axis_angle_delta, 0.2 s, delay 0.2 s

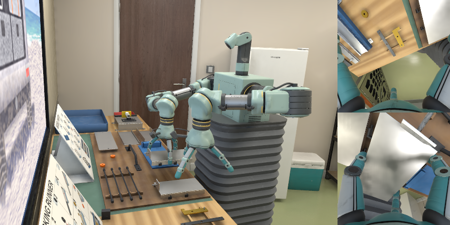R 429 63 105, 0 0 -100, -1 -100 0, 136, tips 0 -71 151, 66 45 145, -63 45 145. L 431 413 190, 0 -1 -100, 0 -100 1, 142, tips 0 109 127, 95 -55 129, -96 -55 129. Base. Camera 846 1252 611, -33 -92 -23, -94 33 4

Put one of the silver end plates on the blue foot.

right position: 0.0 -0.1 4.9; rotation: -0.21 0.98 -0.06 0.3; gripper: 12.0; thumb: 0.0 2.2 0.3; index: -0.1 -1.0 0.2; middle: 0.2 -1.1 0.2
left position: 0.0 0.0 0.0; thumb: 0.0 0.0 0.0; index: 0.0 0.0 0.0; middle: 0.0 0.0 0.0
base: 0.0 0.0 0.0
